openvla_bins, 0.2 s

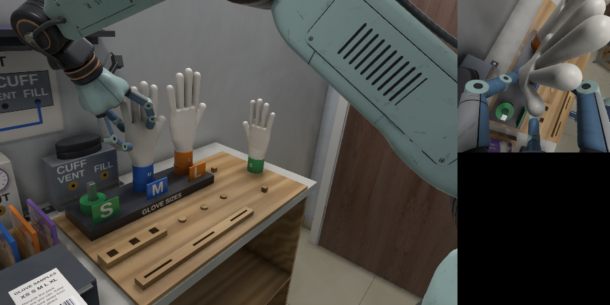R -203 -44 662, 29 62 73, 75 32 -58, 58, tips 0 -37 147, 31 18 147, -32 19 146. Camera 424, 7 -91 -40

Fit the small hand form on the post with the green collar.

117 117 106 143 112 132 104 128 128 128 128 128 128 128 128 128
